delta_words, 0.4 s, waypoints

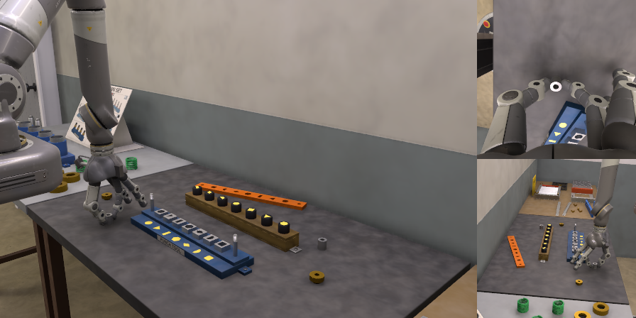R -363 505 1161, 1 100 0, 51 0 86, 16, tips 0 -22 175, 30 108 170, 0 17 177, -30 109 169. Camera 1382, 0 29 96, 100 0 0

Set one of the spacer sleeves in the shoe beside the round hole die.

R right 15 up 24 away 2 cw 2 close 15t500506497i500492505m500490496r500489506
